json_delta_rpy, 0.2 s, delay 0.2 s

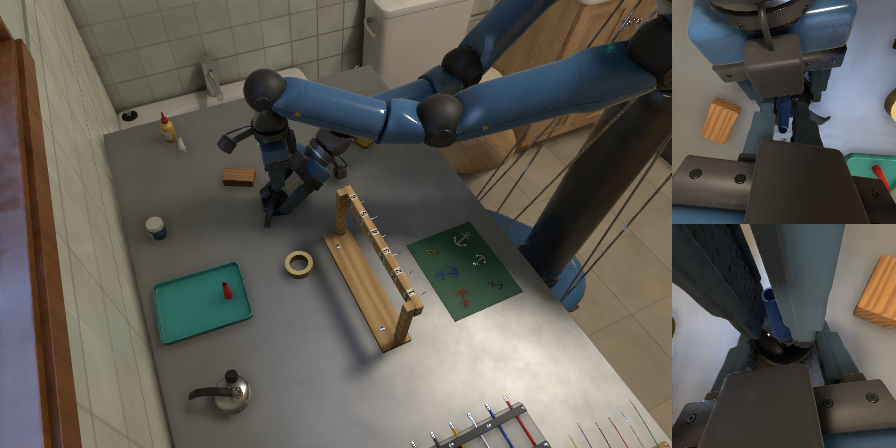R 727 222 20, 67 47 -58, 57 -82 0, 59. L 726 216 81, 0 0 -100, -27 96 0, 22. Base. Camera 602 886 831, 0 -59 -81, -100 -2 2

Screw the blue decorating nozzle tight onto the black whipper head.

{"right": {"grip": 0.52}, "left": {"position": {"x": 0.5, "y": 0.0, "z": 0.1}, "rotation": {"roll": 0.0, "pitch": 0.0, "yaw": 22.7}}}
